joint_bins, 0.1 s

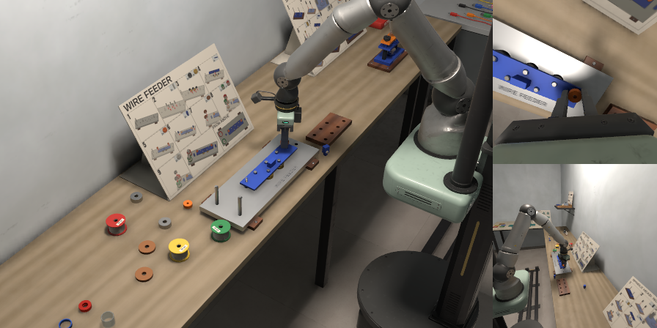R joints -50 32 -25 116 23 37 159, 438 225 65, 0 0 -100, 51 -86 0, 25. Torso joints 502. Base. Camera -334 1532 1201, 44 -64 -63, -82 -57 0

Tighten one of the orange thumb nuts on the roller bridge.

128 128 128 128 128 128 128 92 128 128 128 128
